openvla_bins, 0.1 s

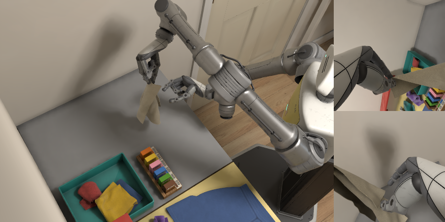R 9 -67 1573, -88 46 -8, -45 -78 44, 25, tips 14 22 134, 17 79 136, 7 47 80, -11 43 71. L -57 -110 1408, 12 96 25, 93 -20 30, 0, tips 18 -45 133, 18 -59 134, 7 -49 67, -11 -46 60. Base. Camera 1504, 6 -52 -85

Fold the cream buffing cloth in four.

122 131 126 128 128 130 61 128 128 128 128 128 128 128 128 128 128 128 128 128 128 128 128 128 128 0 128 128 128 128 128 128 128 128 128 128 128 128 128 128 128
